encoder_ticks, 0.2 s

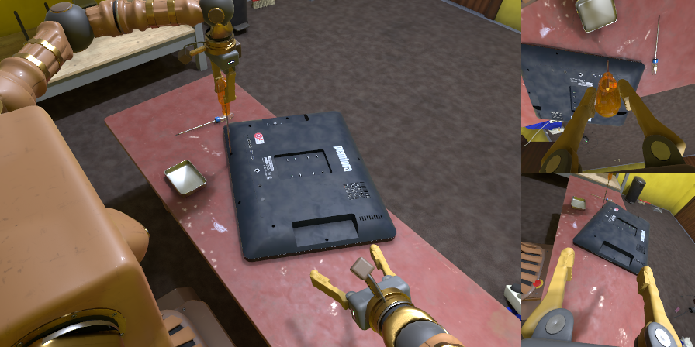R joints 129 41 8 115 59 -36 18, 434 -180 220, 27 84 -47, 96 -25 9, 100. L joints 91 52 93 85 89 93 -150, 523 337 247, 1 0 -100, 6 100 0, 31. Torso joints 71. Camera 111 -383 846, 39 55 -74, 81 -59 -1
3520,2520,2134,3357,2714,1639,2257,100,3084,2639,3106,3017,3065,3103,341,31,71

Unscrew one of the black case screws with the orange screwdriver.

3524,2518,2132,3358,2714,1638,2260,100,3084,2638,3102,3014,3070,3101,751,22,70
